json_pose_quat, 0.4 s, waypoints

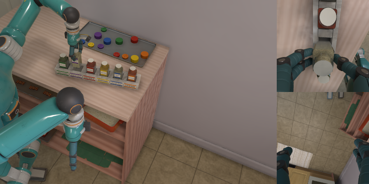R 510 -252 1150, 0 0 -100, 0 100 0, 126, tips 0 -75 146, 12 74 147, -12 74 147. L 370 334 1005, 0 0 -100, -13 -99 0, 37, tips 0 28 145, 12 -27 146, -12 -27 146. Base. Camera 666 -685 1947, 3 65 -76, 100 5 8
{"right": {"position": [0.510, -0.252, 1.150], "rotation": [0.000, 0.000, -1.000, 0.000], "gripper": 0.126, "thumb": [0.000, -0.075, 0.146], "index": [0.012, 0.074, 0.147], "middle": [-0.012, 0.074, 0.147]}, "left": {"position": [0.370, 0.334, 1.005], "rotation": [0.000, 0.998, -0.065, -0.002], "gripper": 0.037, "thumb": [0.000, 0.028, 0.145], "index": [0.012, -0.027, 0.146], "middle": [-0.012, -0.027, 0.146]}, "base": [0.000, 0.000, 0.000]}

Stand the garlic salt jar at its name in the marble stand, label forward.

{"left": {"position": [0.372, 0.331, 1.000], "gripper": 0.023, "thumb": [0.000, 0.006, 0.138], "index": [0.012, -0.010, 0.141], "middle": [-0.012, -0.009, 0.141]}}
